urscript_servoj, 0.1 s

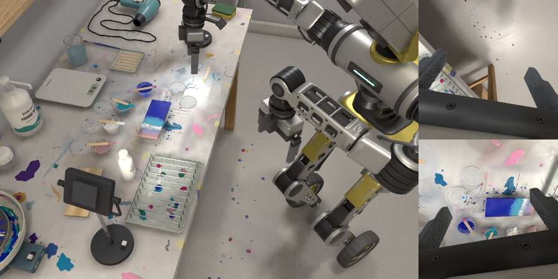R joints -43 101 57 99 -76 91 -136, 413 -413 204, 15 12 -98, 40 90 17, 110. L joints 106 15 -85 93 -74 98 -101, 403 7 219, 0 0 -100, 0 100 0, 110. Torso joints 309. Camera 891 475 1029, -33 -54 -77, -85 52 -1
servoj([-0.7558, 1.7693, 0.9880, 1.7306, -1.3248, 1.5843, -2.3805]) # right
rq_move(0) # right
servoj([1.8426, 0.2693, -1.4875, 1.6205, -1.2984, 1.7096, -1.7597]) # left
rq_move(0) # left
set_torso([0.309])

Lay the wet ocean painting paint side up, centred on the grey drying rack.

servoj([-0.5831, 1.6571, 0.7856, 1.7256, -1.3138, 1.4181, -2.1252]) # right
servoj([1.8436, 0.2688, -1.4867, 1.6189, -1.2976, 1.7108, -1.7604]) # left
